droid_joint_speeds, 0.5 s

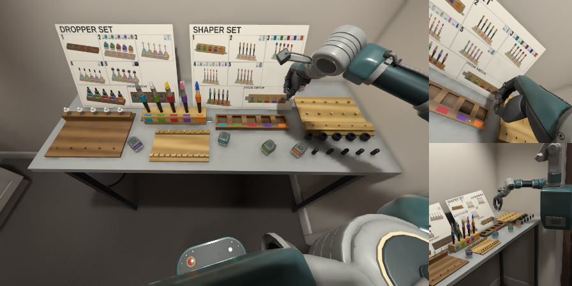R joints 83 85 -79 116 61 -71 56, 501 -381 148, 0 0 -100, 94 -35 0, 9, tips 15 37 123, 23 61 125, 6 61 125, -10 41 56, -22 41 51. Torso joints 644. Base. Camera 120 -23 533, 54 -14 -83, -25 -97 0

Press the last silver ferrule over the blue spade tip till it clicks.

[0.15, -0.59, 0.15, 0.00, -0.02, -0.56, 0.36, 1.00, 0.000, 0.000, 0.000, 0.000, 0.000, 0.000, 0.000, 0.000, 0.000, 0.001, 0.003, -0.002, -0.001, 0.003, 0.000, 0.000, 0.000, 0.000, 0.000]
